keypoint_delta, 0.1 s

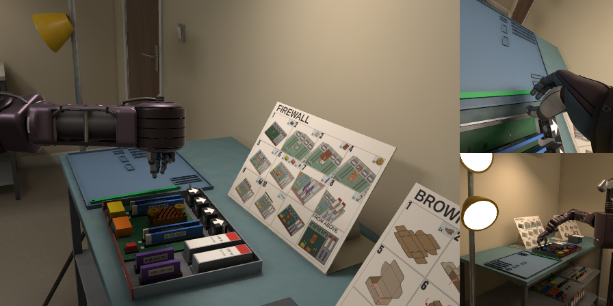R -176 467 1107, 0 100 0, 24 0 97, 21, tips 13 23 104, 20 56 105, 5 56 105, -8 34 56, -18 33 50. Base. Camera 554, 1 34 94, 100 -4 0

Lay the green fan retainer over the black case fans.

R479503504508500495493500507t500499500i500499500m500500500r500500500l499500500
